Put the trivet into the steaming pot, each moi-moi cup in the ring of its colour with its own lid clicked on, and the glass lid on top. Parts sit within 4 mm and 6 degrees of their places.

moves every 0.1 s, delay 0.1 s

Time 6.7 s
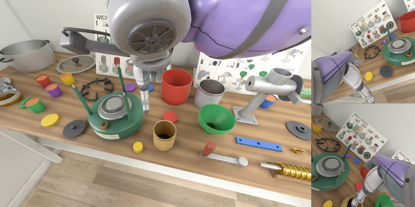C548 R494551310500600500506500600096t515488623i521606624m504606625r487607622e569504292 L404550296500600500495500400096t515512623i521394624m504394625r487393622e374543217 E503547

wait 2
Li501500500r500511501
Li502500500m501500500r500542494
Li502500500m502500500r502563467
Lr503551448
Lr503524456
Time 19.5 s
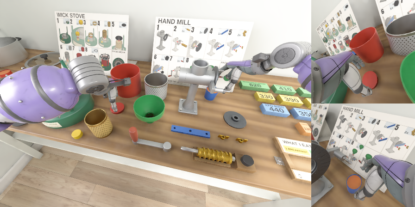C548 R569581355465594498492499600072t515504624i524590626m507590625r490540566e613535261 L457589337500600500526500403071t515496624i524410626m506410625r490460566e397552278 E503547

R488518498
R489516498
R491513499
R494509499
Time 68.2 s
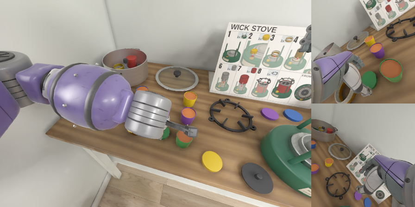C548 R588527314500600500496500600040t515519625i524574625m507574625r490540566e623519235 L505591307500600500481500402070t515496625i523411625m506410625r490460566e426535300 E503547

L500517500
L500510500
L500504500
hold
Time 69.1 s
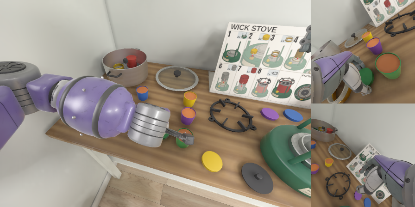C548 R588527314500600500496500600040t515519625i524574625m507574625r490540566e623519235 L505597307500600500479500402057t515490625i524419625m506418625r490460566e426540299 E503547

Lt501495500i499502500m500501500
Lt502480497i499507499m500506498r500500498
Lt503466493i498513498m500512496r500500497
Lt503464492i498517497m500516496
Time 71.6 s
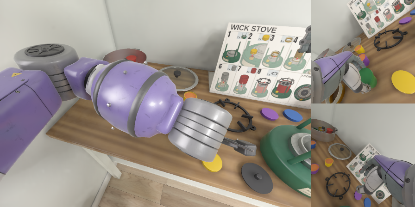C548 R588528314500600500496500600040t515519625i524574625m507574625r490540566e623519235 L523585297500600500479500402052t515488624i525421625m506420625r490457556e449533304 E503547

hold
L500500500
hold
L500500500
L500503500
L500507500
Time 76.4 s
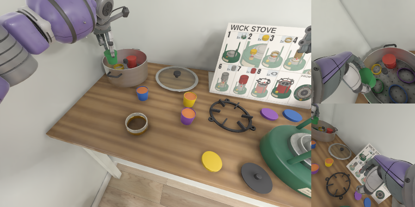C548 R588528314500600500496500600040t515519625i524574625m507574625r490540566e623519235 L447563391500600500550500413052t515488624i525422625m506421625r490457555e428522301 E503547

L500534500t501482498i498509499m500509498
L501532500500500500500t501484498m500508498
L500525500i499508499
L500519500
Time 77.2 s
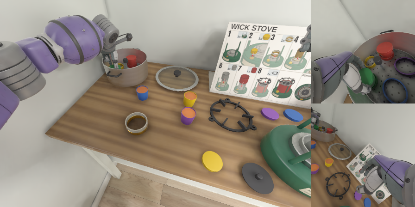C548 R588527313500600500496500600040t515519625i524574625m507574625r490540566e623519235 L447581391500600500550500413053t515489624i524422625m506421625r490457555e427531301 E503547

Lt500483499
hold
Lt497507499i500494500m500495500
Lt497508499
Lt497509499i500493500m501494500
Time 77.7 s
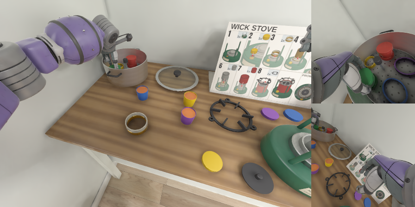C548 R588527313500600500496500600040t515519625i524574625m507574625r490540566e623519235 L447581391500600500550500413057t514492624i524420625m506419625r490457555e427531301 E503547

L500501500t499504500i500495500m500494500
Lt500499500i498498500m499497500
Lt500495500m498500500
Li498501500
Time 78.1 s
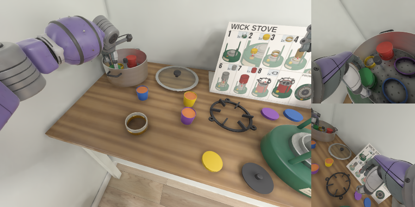C548 R588527313500600500496500600040t515519625i524574625m507574625r490540566e623519235 L447581391500600500550500413067t512496624i523414625m506413625r490457555e427531301 E503547

Lt500496500m499501500
Lt500498501i499500500
Li499500500m499500500
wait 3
L501488499500502500500
L503476497500504500500
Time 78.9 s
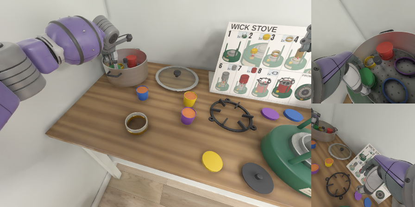C548 R588527313500600500496500600040t515519625i524574625m507574625r490540566e623519235 L447581391500600500550500413063t512492625i521414625m504414625r490457555e427531301 E503547

L508464491500506500500e489481496
L515461483499507500500e487479495
L524463473500508500500e484481494
L530473465500508500500
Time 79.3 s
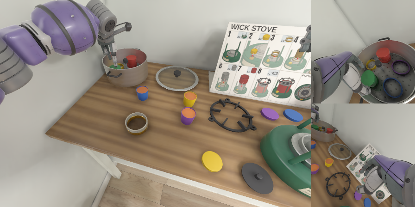C548 R588527313500600500496500600040t515519625i524574625m507574625r490540566e623519235 L451569387500600500543500410063t512492625i521414625m504414625r490457555e423525299 E503547

L534483461500508500500
L537492458499508500500
L538497458499508500500
L537499459499508500500e497497498
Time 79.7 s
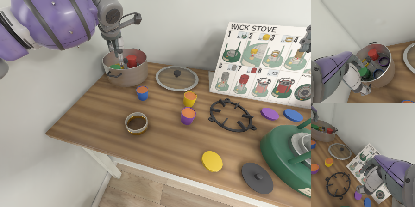C548 R588527314500600500496500600040t515519625i524574625m507574625r490540566e623519235 L464561372500600501532501405063t512492625i521414625m504414625r490457555e417522297 E503547

L538501457499509500500e501495500
L537501458499509499500
L539503457499509499500
L539505458499508500500
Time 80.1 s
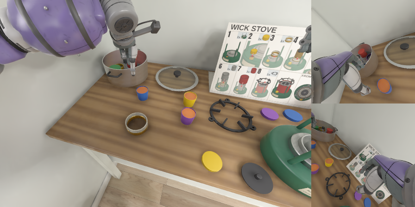C548 R588527314500600500496500600040t515519625i524574625m507574625r490540566e623519235 L479561354500600501520501402063t512492625i521415625m504414625r490457555e416521296 E503547

L538507458499508500500
L537509458499508500500
L536511459499508500500e520502508
L536513460499509500500e523500508
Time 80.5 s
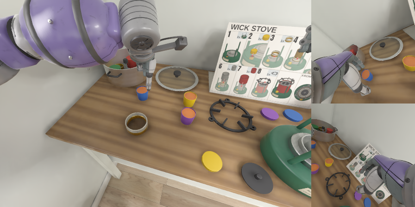C548 R588527314500600500496500600040t515519625i524574625m507574625r490540566e623519235 L495563336500600501508501400063t512492625i521415625m504414625r490457555e423522299 E503547

L536515460499509500500
L535516461500508500500
L535519461500508500500
L535520461500508500500
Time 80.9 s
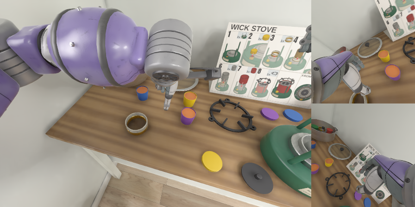C548 R588527314500600500496500600040t515519625i524574625m507574625r490540566e623519235 L510569319500600500496500400063t512492625i521414625m504414625r490457555e434524302 E503547

L534520461499508500500
L535520460499509500500e541510502
L535520460500509499500e541510500
L534519462500508499500e542511497
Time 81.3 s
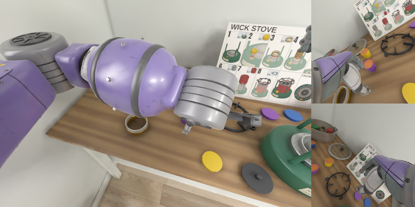C548 R588527314500600500496500600040t515519625i524574625m507574625r490540566e623519235 L525578302499600500484500401063t512492625i521415625m504414625r490457555e450529304 E503547

L533519463500508500500e541512495
L532518465500508500500e539512493
L525515471499506500500
L517510480499504500500e521514493
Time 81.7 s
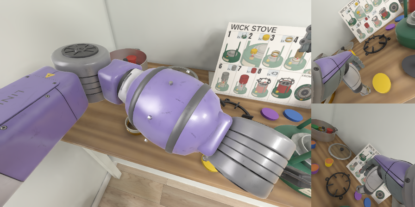C548 R588527314500600500496500600040t515519625i524574625m507574625r490540566e623519235 L539586286500600501472500404063t512492625i521415625m504414625r490457555e468533302 E503547

L509505490e510511496
hold
hold
hold
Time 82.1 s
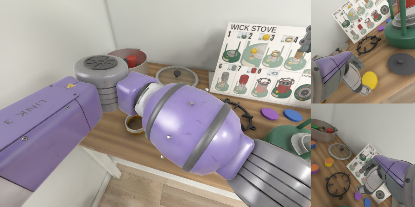C548 R588527314500600500496500600040t515519625i524574625m507574625r490540566e623519235 L543588281500600500469500405063t512492625i521415625m504414625r490457555e473537300 E503547

L500510500500502500500t503504500i503496500m502496500r500503511e497513499
L500520500500504500500e493525498
L499522500m502497500e493529496
L499517500e495525495
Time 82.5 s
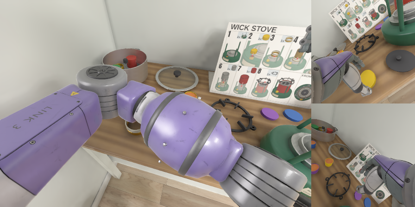C548 R588527314500600500496500600040t515519625i524574625m507574625r490540566e623519235 L543593281500600500466499406069t515495625i524411625m506411625r490460565e472542300 E503547

L500510499e498517496
L500504500
hold
hold
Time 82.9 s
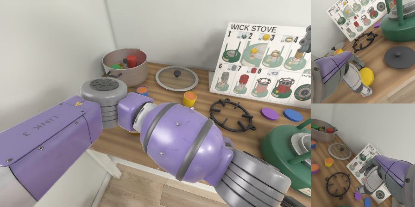C548 R588527314500600500496500600040t515519625i524574625m507574625r490540566e623519235 L543597281500600500466500406070t515496625i524411625m506411625r490460566e471549298 E503547

L500500500500498500500t500498500i500503500m500503501
L500500500500497500500t500492500i500508500m500508501e502508497
L500500500500497500500t500489500i500512500m500512500
Lt500489500i500512500m500512500
Lt500500499i500504500
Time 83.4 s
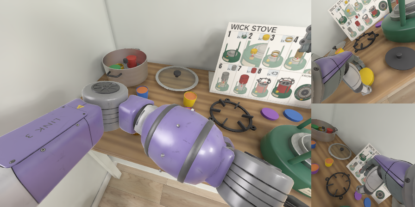C548 R588527314500600500496500600040t515519625i524574625m507574625r490540566e623519235 L543597281500600500469500405057t515489625i524418625m506417626r490460566e471551297 E503547

Lt501487499i499504500m500504499r500499498
Lt502472495i498510498m500509497r500500497
Lt503461491i498515497m500513495r500500497
L500499500t502464492i498516497m500515496r500500497
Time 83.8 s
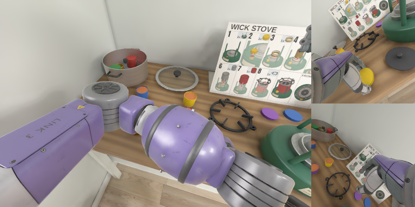C548 R588527314500600500496500600040t515519625i524574625m507574625r490540566e623519235 L543597281500600500469500405053t515488624i524420626m506420625r490460565e471551297 E503547

L500490505t503463490i498520496m500519495r500500497
L499480512500499500500r500500497
L497474525500498500500r500500497
L496473538500498500500e482474511
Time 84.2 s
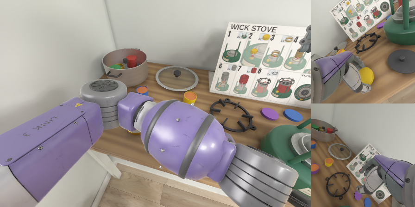C548 R588527314500600500496500600040t515519625i524574625m507574625r490540566e623519235 L543593283500600500469500405052t515487624i524420625m506420625r490460561e470549298 E503547

L495476548500498500500r500499497e478466512
L494480552500498500500e478472509
L494485555500497500500e479483506
L494488556500497500500r500499499e484491503
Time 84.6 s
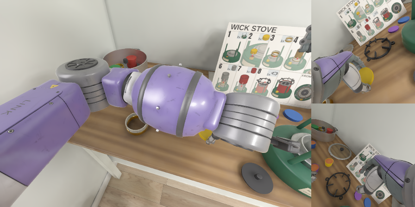C548 R588527314500600500496500600040t515519625i524574625m507574625r490540566e623519235 L541583302499600500472500404051t515487624i524420625m506420625r490459558e463538302 E503547

L494492555e487493502
L494494557501498499500e489493502
L494497554501497499500r500499499
L494498551
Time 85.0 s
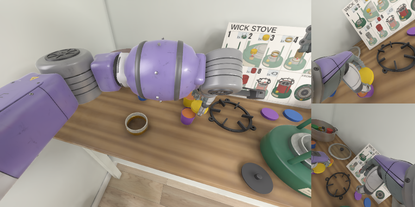C548 R588527314500600500496500600040t515519625i524574625m507574625r490540566e623519235 L539579325499600499476499403051t515487624i524420625m506420625r490458557e457535304 E503547

L496499541501498500500
L497500528
L499501515
hold
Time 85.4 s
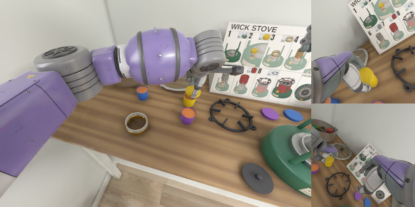C548 R588527313500600500496500600040t515519625i524574625m507574625r490540566e623519235 L537578342500600500479500402051t515487624i524420625m506420625r490457556e457534304 E503547

hold
hold
L500500500
L500501500
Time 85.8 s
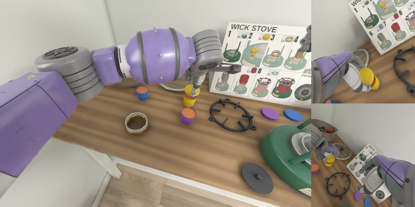C548 R588527313500600500496500600040t515519625i524574625m507574625r490540566e623519235 L537578344500600500478500402051t515487624i524420625m506420625r490457556e457534304 E503547

L500507499
L499513498
L499514499
L500512500e499504499
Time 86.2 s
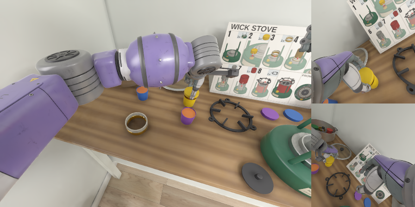C548 R588527313500600500496500600040t515519625i524574625m507574625r490540566e623519235 L537582343500600500479500402051t515487624i524420625m506420625r490457556e457536303 E503547

L500509500e501500500
L500507500e500501500
L500504500
hold
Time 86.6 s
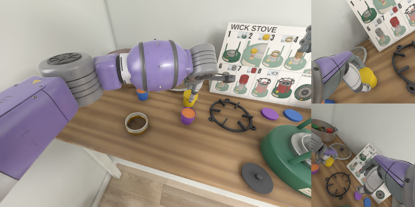C548 R588527314500600500496500600040t515519625i524574625m507574625r490540566e623519235 L537585343500600500479500402051t515487624i524420625m506420625r490457556e457537303 E503547

hold
hold
L500504500
L500508500
L500510500
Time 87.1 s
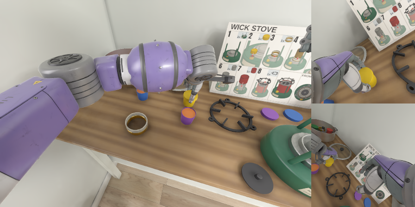C548 R588527314500600500496500600040t515519625i524574625m507574625r490540566e623519235 L537586343500600500479500402051t515487624i524421625m506420625r490457556e457538303 E503547

L500511500
L499511499
hold
hold
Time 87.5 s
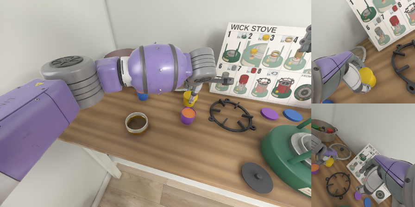C548 R588527314500600500496500600040t515519625i524574625m507574625r490540566e623519236 L537587344500600501479501402051t515487624i524421625m506420625r490457556e457539303 E503547

hold
L499504500
L499498500
L496489499499499500500
L491480498
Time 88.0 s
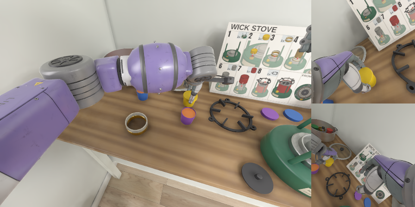C548 R588527313500600500496500600040t515519625i524574625m507574625r490540566e623519235 L537586343500600500479500402051t515487624i524421625m506420625r490457556e457538303 E503547

L479472497500499500500
L468469496500498500500e471481502
L460469495500498500500
L456472494500498500500
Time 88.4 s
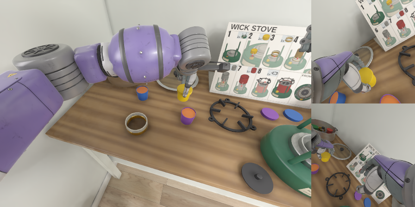C548 R588527314500600500496500600040t515519625i524574625m507574625r490540566e623519235 L527575342500600500481500402051t515487624i524421625m506420625r490457556e449533304 E503547

L453473494500498501500
L452474494500498501500
L454476494499498500500e461489490
L459478494499498500500e463487488
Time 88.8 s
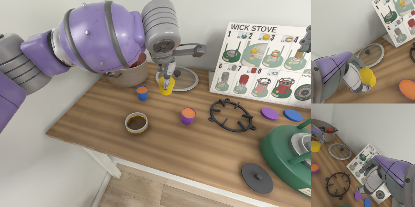C548 R588527314500600500496500600040t515519625i524574625m507574625r490540566e623519235 L507564340500600501484501401051t515487624i524421625m506420625r490457556e431528302 E503547

L467482496
L477487497500499501500
L488494498
hold
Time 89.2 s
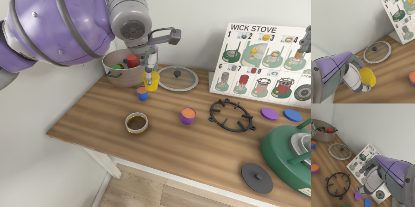C548 R588527314500600500496500600040t515519625i524574625m507574625r490540566e623519235 L495558338500600500486500401051t515487624i524421625m506420625r490457556e419525298 E503547

hold
hold
hold
B502498494
B504495482
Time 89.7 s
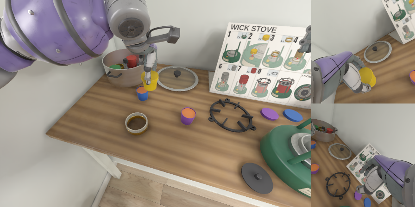C548 R588527314500600500496500600040t515519625i524574625m507574625r490540566e623519235 L495558338500600500486500401051t515487624i524421625m506420625r490457556e418525297 E503547

L501500501 B507491468
B509487456
B511484445
B513482437
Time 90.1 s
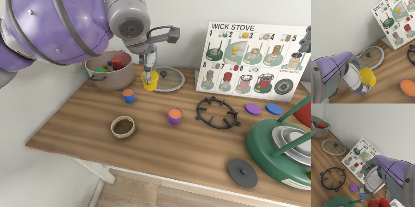C548 R588527314500600500496500600040t515519625i524574625m507574625r490540566e622519237 L495558338500600500486500401051t515487624i524421625m506420625r490457556e416525296 E503547

B515479428
B516477423
B516476420
B515477421
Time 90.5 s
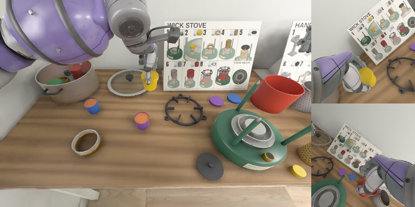C548 R588527314500600500496500600040t515519625i524574625m507574625r490540566e621519238 L495558338500600500486500401051t515487624i524421625m506420625r490457556e415525294 E503547

B515478423
B514479428
B513481435
B511483443
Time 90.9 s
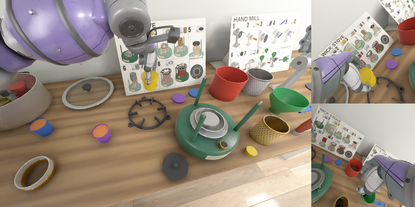C548 R588527314500600500496500600040t515519625i524574625m507574625r490540566e621519237 L495558338499600500486500401051t515487624i524421625m506420625r490457556e415525295 E503547

B510486452
L499499499500500499500 B507490464
B505494477
B502497490
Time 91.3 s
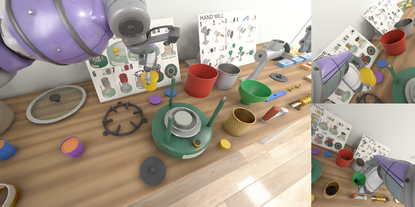C548 R588528314500600500496500600040t515519625i524574625m507574625r490540566e622519236 L495558338500600500486500401051t515487624i524421625m506420625r490457556e417525296 E503547

hold
hold
hold
hold
